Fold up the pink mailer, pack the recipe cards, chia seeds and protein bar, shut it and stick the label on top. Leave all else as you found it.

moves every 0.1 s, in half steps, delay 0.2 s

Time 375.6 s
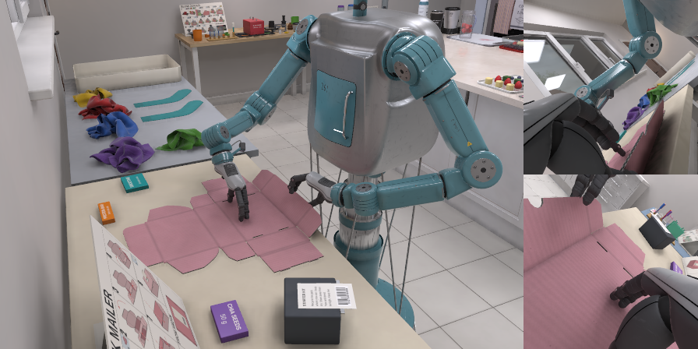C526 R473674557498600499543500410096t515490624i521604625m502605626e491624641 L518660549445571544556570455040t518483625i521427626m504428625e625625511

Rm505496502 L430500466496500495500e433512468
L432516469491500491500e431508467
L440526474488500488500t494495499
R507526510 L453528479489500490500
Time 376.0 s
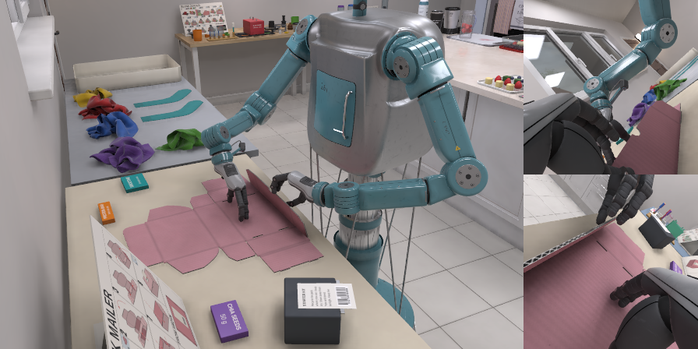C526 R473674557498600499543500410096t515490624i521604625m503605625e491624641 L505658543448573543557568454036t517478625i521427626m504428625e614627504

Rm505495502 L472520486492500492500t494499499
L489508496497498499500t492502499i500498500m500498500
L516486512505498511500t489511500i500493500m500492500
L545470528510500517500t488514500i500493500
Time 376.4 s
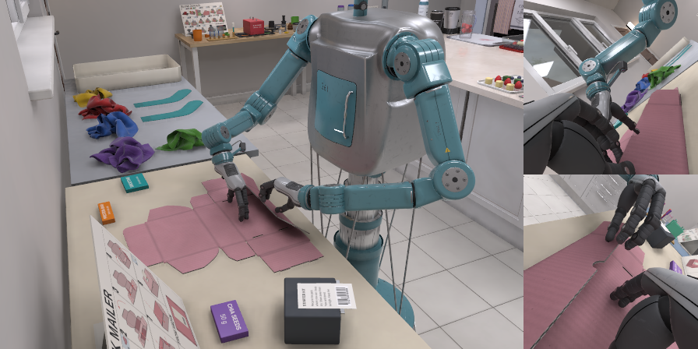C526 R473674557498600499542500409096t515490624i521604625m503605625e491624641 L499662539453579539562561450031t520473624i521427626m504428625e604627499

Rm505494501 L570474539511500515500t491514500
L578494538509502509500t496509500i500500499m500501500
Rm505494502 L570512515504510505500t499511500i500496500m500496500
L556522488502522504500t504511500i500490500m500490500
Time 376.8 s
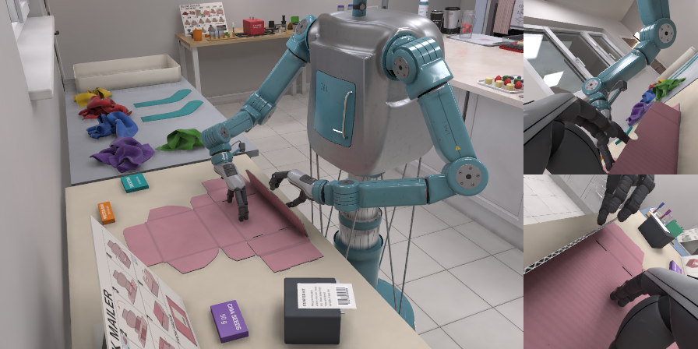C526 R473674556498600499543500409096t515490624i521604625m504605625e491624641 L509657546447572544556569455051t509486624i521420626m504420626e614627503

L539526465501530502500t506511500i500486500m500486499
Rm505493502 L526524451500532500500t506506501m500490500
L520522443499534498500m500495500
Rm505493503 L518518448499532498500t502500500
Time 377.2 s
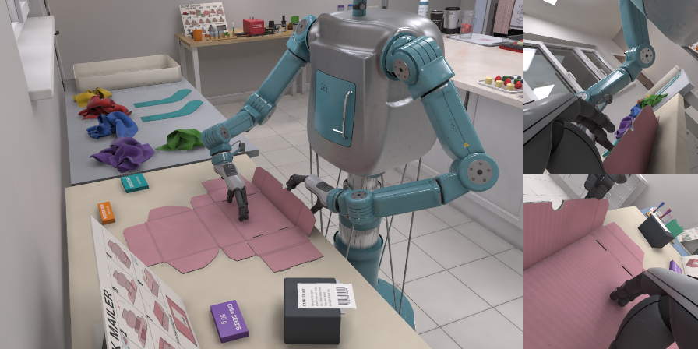C526 R473674556498600499542500409096t515490624i521604625m504605625e491624641 L520661543452571552547571447074t512499624i521409625m504409625e620625506

Rm505492503 L510512469
L504506489500506500500
hold
hold
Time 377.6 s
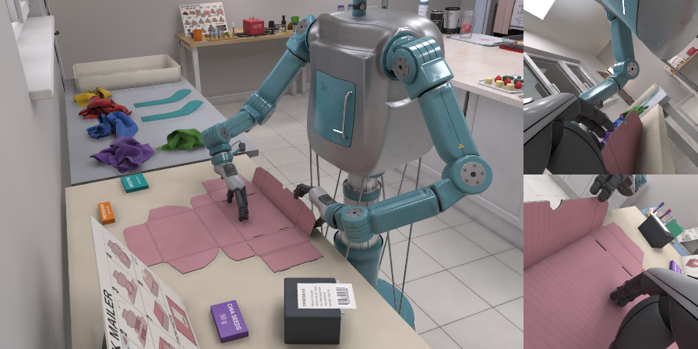C526 R473674556498600499542500409096t515490624i521604625m504604625e491624641 L524665534462571559538571440078t515500624i521407625m504407625e613624499

L494498496
L478492479501504497500e472496482
L458486464501506497500e449498474
Rm504492502 L441480465e438502479
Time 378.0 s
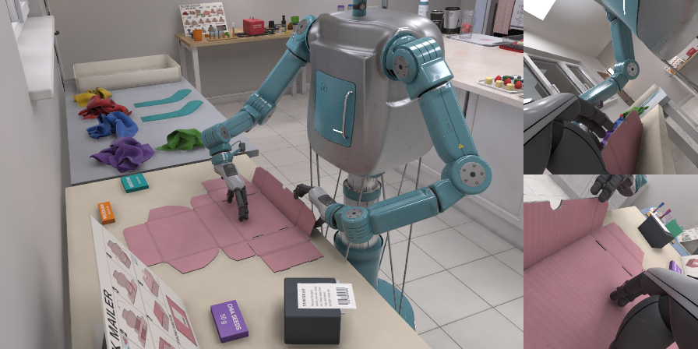C526 R473674556498600499542500409096t515490624i521604625m504605625e491624641 L523664534462571560537571440078t515500624i521407625m504407625e613624499

L435478483500504500500e440508487
Rm502493502 L434478503e443510495
L436482524e449510503
Rm501494503 L445486544t497499500
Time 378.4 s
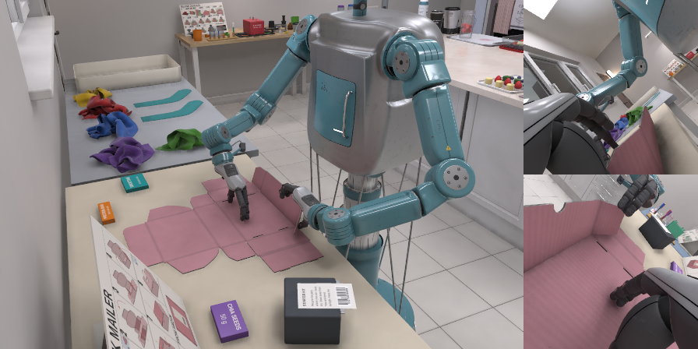C526 R473674556498600499543500410096t515490624i521604625m506603625e491624641 L512660529465571561536571439079t517500624i521407625m504407625e602625495

L460494557
Rm500494503 L478502564
L494508564t499498501
L508514558
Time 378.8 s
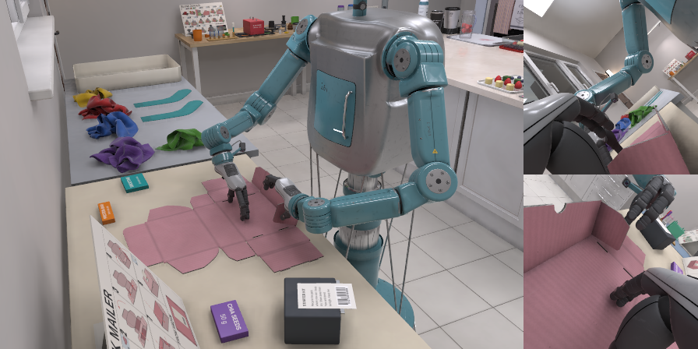C526 R473674557498600499543500410096t515490624i521604625m506603625e491624641 L502658538465571561536570439079t515501624i521407625m504407625e593627497

Rm500495502 L517514547
Rm500495502 L512510527t500498500
Rm499495502 L502502504500498500500t501498500i500504500m500503500
L486490464500492500500t502493500i500509500m500508500
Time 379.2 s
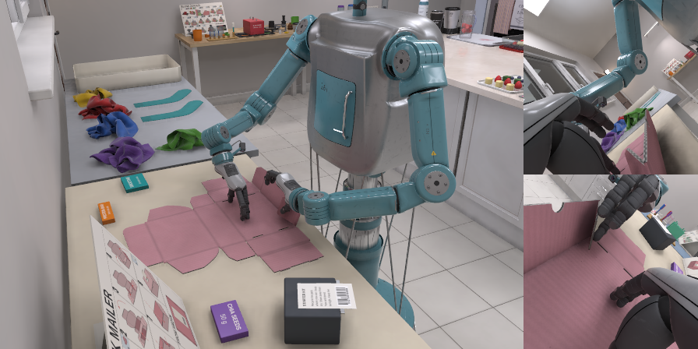C526 R474674557498600499544500410096t515490624i521604625m505603625e491624641 L503660548465571561536570439078t514500625i521407625m504407625e595630502

Rm500496502 L478480431500486500500t502489500i500512500m500512500
Rm500496502 L490482408502480499500t501490500i500506500m500506500
L504492402502478499500t501497500i500505500m500505500e530480474
L501502403500476500500t500497500m500503500
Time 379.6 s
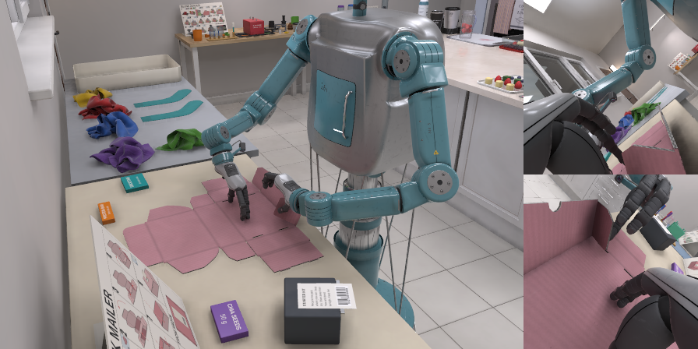C526 R474674557499600499544499410096t515490624i521604625m505603625e491624641 L501657541461571559540570441060t515492625i521417625m504416625e595629500

L483508407500476500500t500499500m500501500
Rm500497502 L460516415500476500500t500491499i500506499m500503499
L445518420500478500500t500501500i500501500m500501500
L437520423500478500500t500501500i500499500
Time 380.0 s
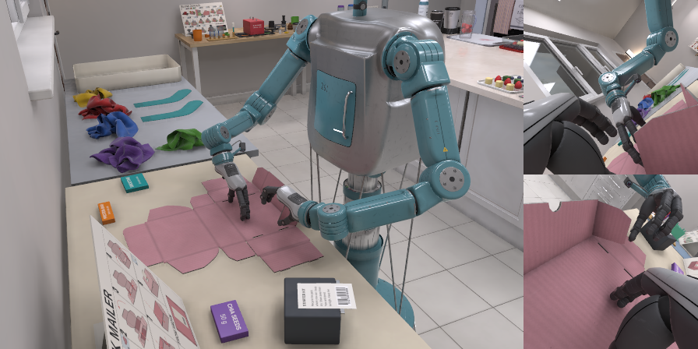C526 R474674557499600499544500410096t515490624i521604625m504603625e491624641 L499658521452571552549571449053t515488625i521420625m504419625e599626496

L435520424500478500500t500502500
Rm499497502 L438520425497478499500
L442518429497478499500
L463512455
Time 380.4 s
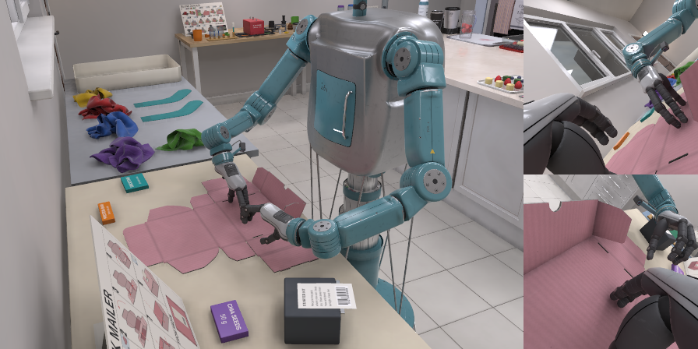C526 R474674557499600499544500410096t515490624i521604625m504603625e491624641 L486662505444570544556571458052t515487624i521421625m504420625e589627497

Rm499498502 L483506481500494500500
hold
hold
Rm500498502
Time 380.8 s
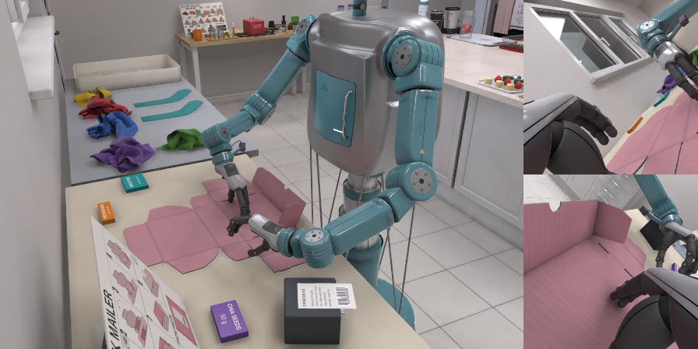C526 R474674557499600499544500410096t515490624i521604625m504603625e491624641 L480664497441571539559571462051t515486624i521420625m504420625e580626497

hold
hold
L498504496
hold
Rm500499502
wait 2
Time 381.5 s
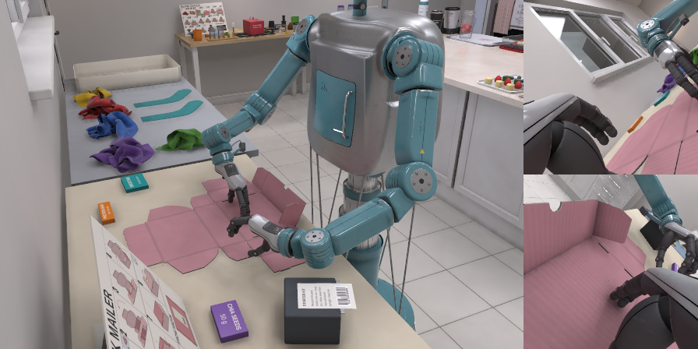C526 R474674557499600499544500410096t515490624i521604625m504603625e491624641 L480664497441571539560571462051t515486624i521420625m504420625e580626497

L497514503
L497524508e494502505
L496530511498498501500e492504506
R501526508 L495528509
R503526503 L494520511
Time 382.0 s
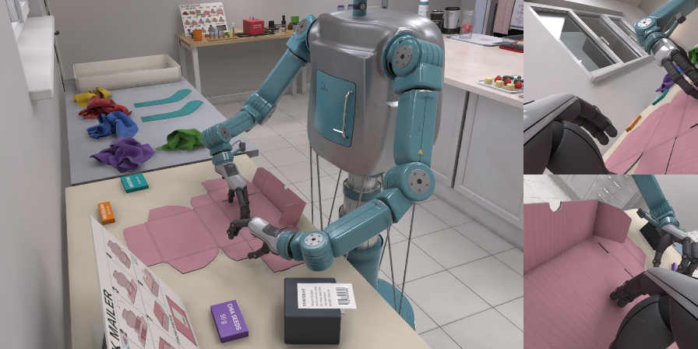C526 R474674557499600499544500410096t515490624i521604625m504604625e491624641 L480667498441571539559571462051t515486624i521420625m504420625e579627498

R504526500 L492508512t500501500
R504526500 L491506515
Rm499501502 L491506515t500503501
Rm499503501 L492506512t501503501
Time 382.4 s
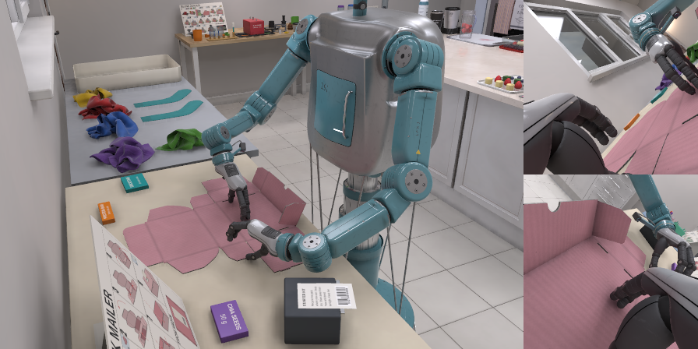C526 R474674556499600499544500410096t515490624i521604625m504602625e491624640 L479669500440571538559571462049t515484624i521420625m504420625e578627499

Rm499505501 L493504510
L494490511t503501500
Rm499506501 L493472514
Rm499507501 L490458517t505498500
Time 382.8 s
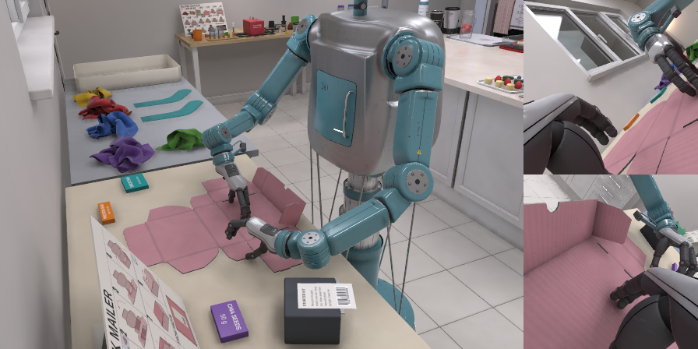C526 R474674556498600499544500410096t515490624i521604625m504600625e491624640 L478668501441572537560570461053t513489625i521420625m504420625e579628499

L488456523t506494501
R500526511m499508501 L485458531t507492501
R498526514 L487464530t508488501
Rm499508501 L499476503t510486500
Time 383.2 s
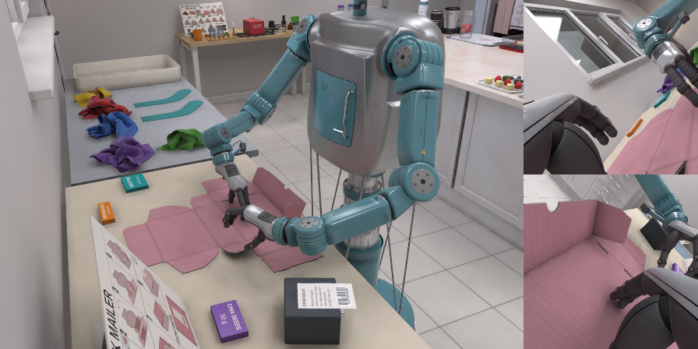C526 R474674556498600499544500410096t515490624i521604625m504601625e491624640 L477660504440572536560570461061t510496624i521420625m504420625e582627498

L515496469t510485500
Rm499506502 L521524453t507491499
Rm499504502 L518548457t498501500
L508566479t496505500
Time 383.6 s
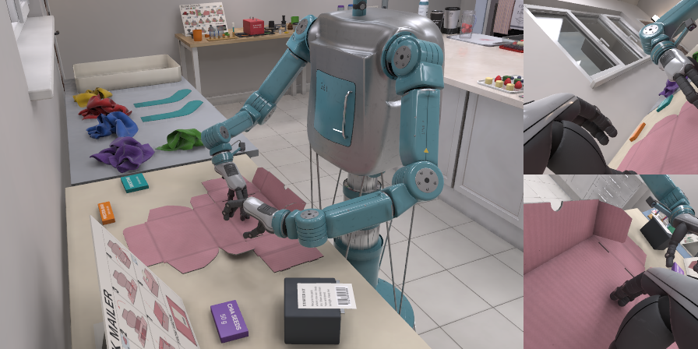C526 R473674557499600499544500410096t515490624i521604625m504605625e491624641 L477656503441571537560570461049t519484624i521420625m504420625e584626496

L499568494t496505500
L497546499
Rm499504501 L497520499
Lt499501500
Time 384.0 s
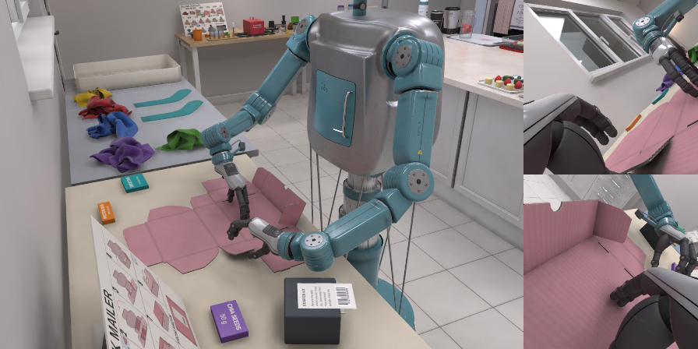C526 R473674557499600499544500410096t515490624i521604625m504605626e491624641 L480667498440571538559571462050t517485624i521420625m504420625e579627499

Rm499503501 Lt498502501
Lt498503501
L493504510e500498496
L485504526t498504500e499502503
Rm498503500 L480494538501502497500t499505500e501506508
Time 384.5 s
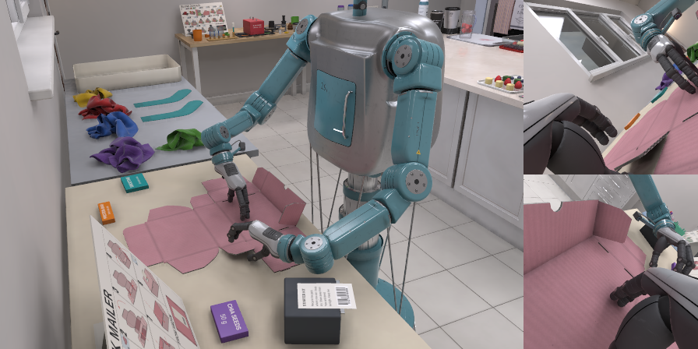C526 R473674557499600499544500410096t515490624i521604625m504605626e491624641 L480669498440571538560571462049t516484625i521420625m504420625e578628499

L479478542e508508508
R502526505 L477460541t501503500e513504501
Rm499502501 L477450543t501500500e514500496
L474456551t502499500e506500499
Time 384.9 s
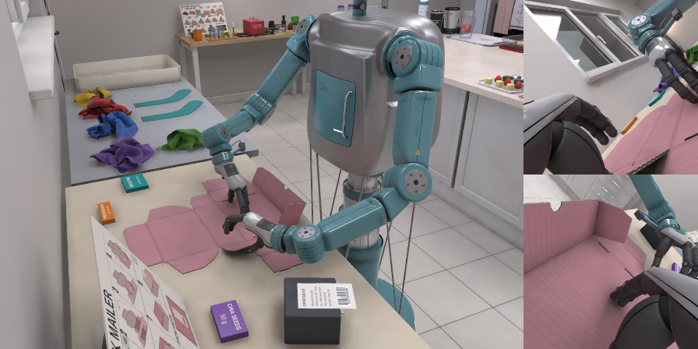C526 R474674557499600499544500410096t515490624i521604625m504605625e491624641 L476666506441572538560570461054t513489625i521420625m504420625e579628500

L470470560t502497500e495504509
Rm499502502 L468492565e485510520
L468514565t502496500e478512529
L471530557e474514536
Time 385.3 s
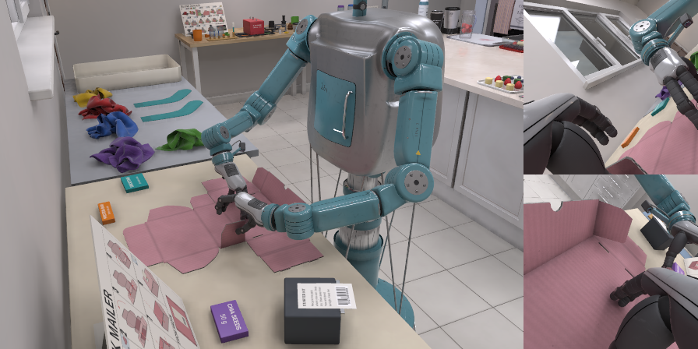C526 R474674557499600499544500410096t515490624i521604625m504605624e491624641 L471658517441571538560570461055t514490625i521420625m504420625e580629500

L476542545t502496500e473514538
Rm499501502 L484540529e481512530
L492522512e490506517
L504490485e509496490
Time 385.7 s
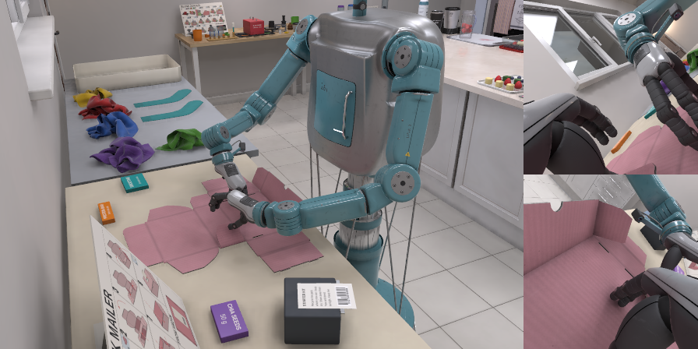C526 R474674557499600499544500410096t515490624i521604625m504605625e491624641 L465664528441571538560570461051t515486624i521420625m504420625e575631507

L519456454e529486461
L534446428e541480445
Rm500501502 L547458413t500501500e543478448
L561482416503504501500t499502500e546480462
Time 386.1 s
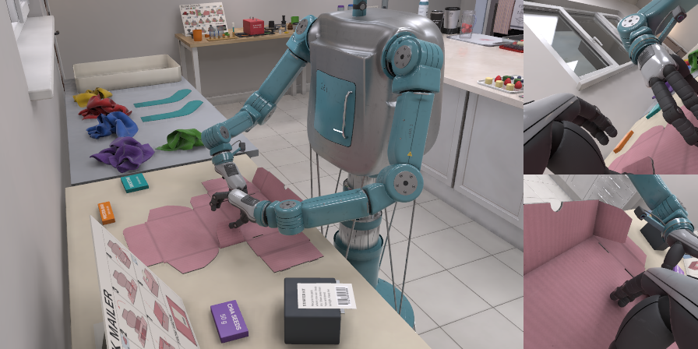C526 R474674557499600499544500410096t515490624i521604625m504604625e491624641 L468660523441571538560570461050t516485624i521420625m504420625e576631505

L575504427501508502500
L586518438500510500500
L592522441500512500500
L593524443500512500500
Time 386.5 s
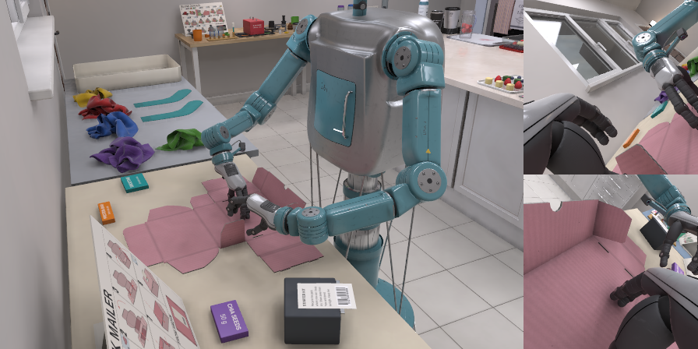C526 R474674557499600499544500410096t515490624i521604625m504604625e491624641 L479656509442571540559571460051t516486624i521420625m504420625e586627497

L593524443500512500500
Rm499500502 L591524444501512497500
L590524442501512497500
L572518455500510500500e519482478
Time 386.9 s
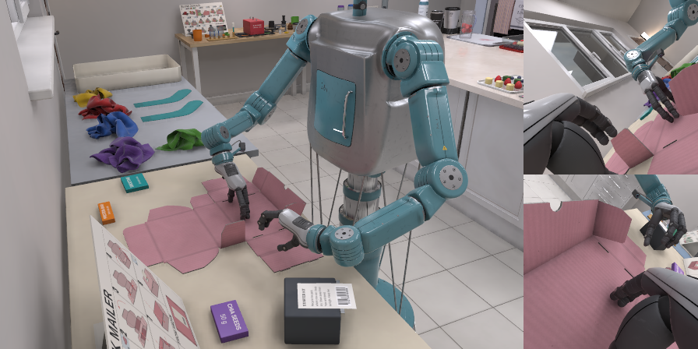C526 R474674557499600499544500410096t515490624i521604625m504604625e491624641 L501661496445571545554571455051t515486624i521420625m504420625e596624493

L535510476500506500500
hold
L497502499
hold
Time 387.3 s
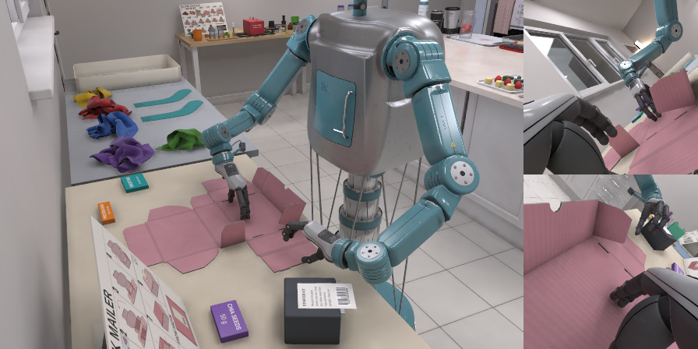C526 R474674557499600499544500410096t515490624i521604625m504604625e491624641 L513664489448571548552571452051t515486624i521420625m504420625e600621490

L497504499
L496514502
L496524506
L494528507
L494526507
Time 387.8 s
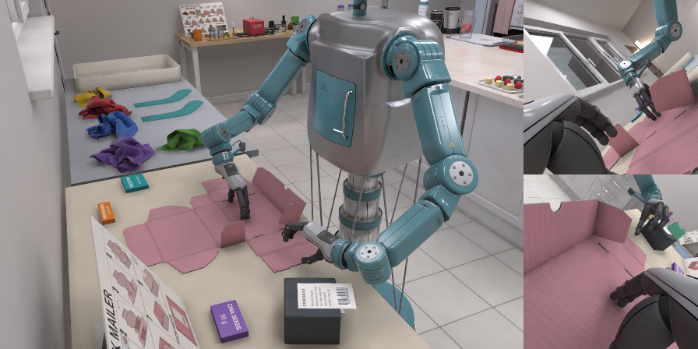C526 R474674557499600499544500410096t515490624i521604625m504604625e491624641 L513665489449571548552570452051t515486624i521420625m504420625e600621490

R503526503 L493518510
R504526500 L492510512
R504526500 L491508515
L491506515t500504500
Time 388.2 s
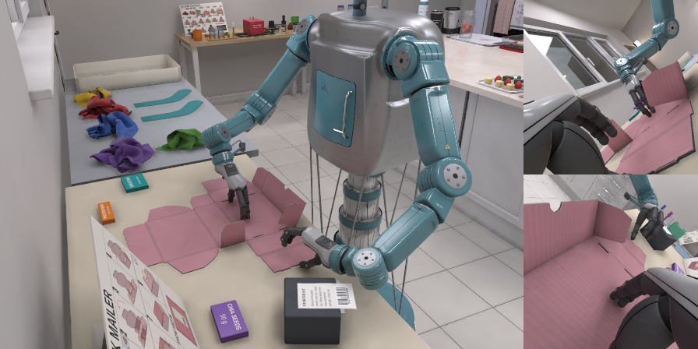C526 R474674557499600499544500410096t515490624i521604625m504603625e491624641 L512669491448571548552571452050t515485624i521420625m504420625e597623492

Rm500504501 L494504511
Rm500505501 L495504509
Rm500506501 L496500506t502502501
Rm499506501 L496494506t503501501
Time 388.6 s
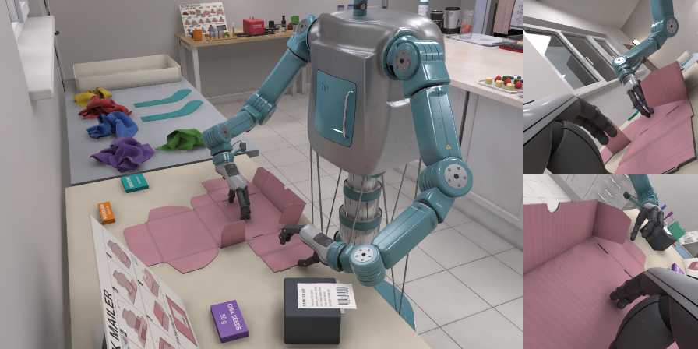C526 R474674556498600499544500410096t515490624i521604625m504601626e491624640 L512669493449572547552570451052t513487624i521420625m504420625e598623492

Rm499507501 L495488504
L495482504t504498500
Rm499508501 L496480506t505496500
L497480508t505494500
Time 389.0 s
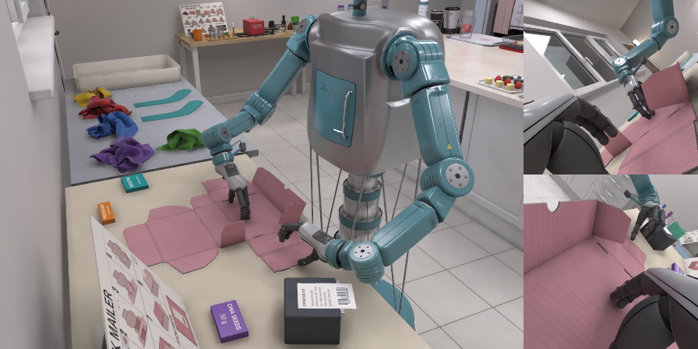C526 R474674556499600499544500410096t515490624i521604625m505601625e491624640 L511668494449572548552570451056t513491625i521420625m504420625e599623492

Rm499509501 L494478511t505493500
L492472517t506491500
R501528508m499510500 L488468523t506489500
R499528512 L486468528t507487500
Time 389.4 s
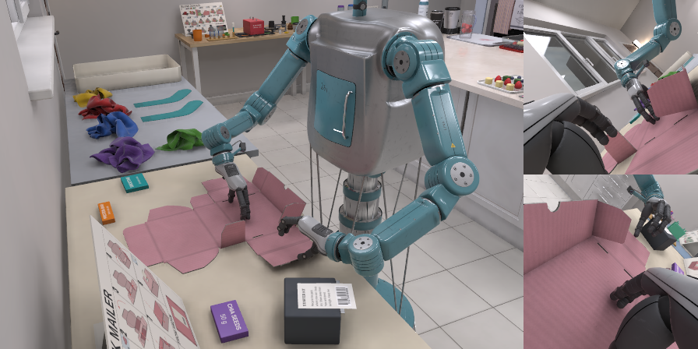C526 R474674556498600499544500410096t515490624i521604625m505601625e491624641 L511663494449572547552570451058t513493624i521420625m504420625e602622492

Rm498510500 L484476529t508486500e511496500
R501526508m498509500 L486484528t508485500
L488496523505500502500t508484499
Lt508486499
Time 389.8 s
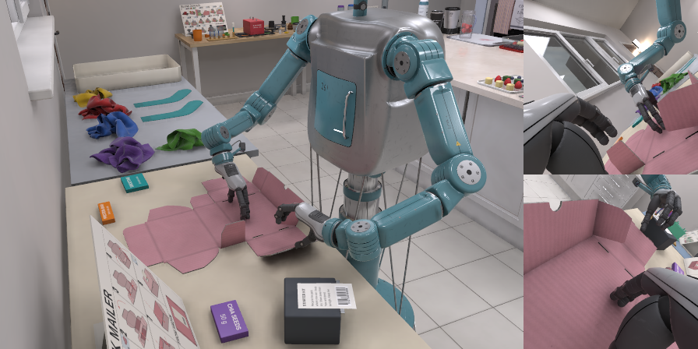C526 R474674557498600499544500410096t515490624i521604625m504604625e491624641 L509656498449572546553569451058t513493624i521420625m504420625e605620490

Rm499507501 L494510511
Lt504500501
Lt502506502
Rm499505501 Lt501509502
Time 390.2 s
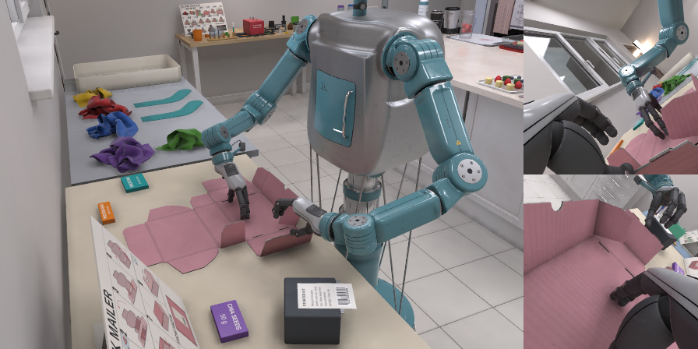C526 R473674557499600499544500410096t515490624i521604625m504606624e491624641 L508654500449572547552570451040t518475623i521420625m504420625e605620490

Lt500512502
Rm499505501 Lt500514502
Lt500515502
Rm499505501 Lt500515501
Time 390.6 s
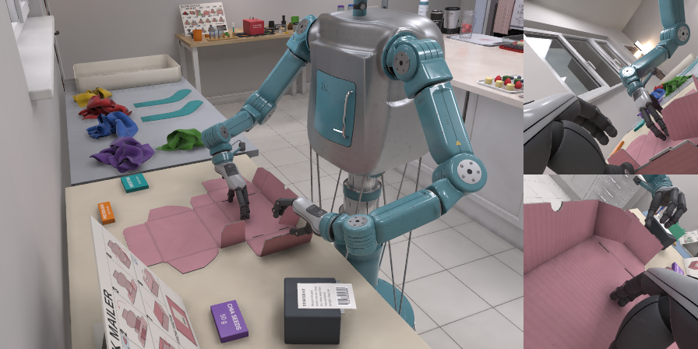C526 R473674557499600499544500410096t515490624i521604625m504605625e491624641 L508654500448571548552570452040t518475623i521420625m504420625e605621491

Lt500514501
Rm499504501 Lt501512500
hold
Lt504501500
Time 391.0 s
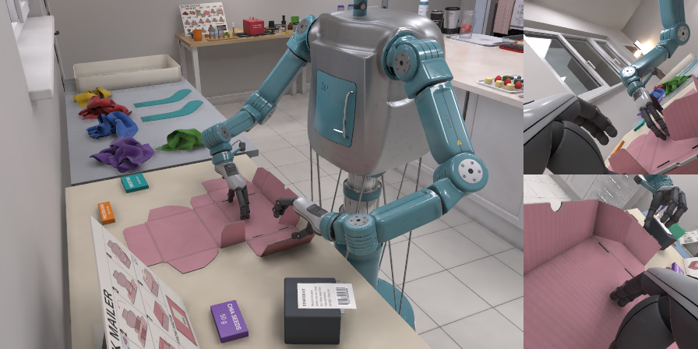C526 R474674557499600499544500410096t515490624i521604625m504605625e491624641 L508653499448571547552570451053t514488625i521420625m504420625e605620490

Lt506496501
Lt507492501
Rm499504501 Lt508489501
Lt509487501
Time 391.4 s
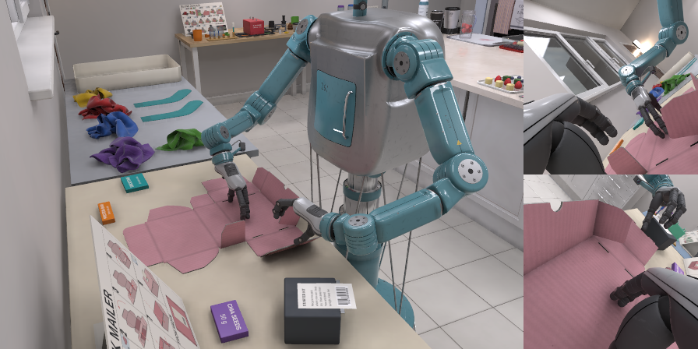C526 R474674557499600499544500410096t515490624i521604625m504605625e491624641 L508654499449572547552569451064t511499624i521420625m504420625e605620490

Lt509485500
Lt509486500
Rm499503501 Lt508489500
hold
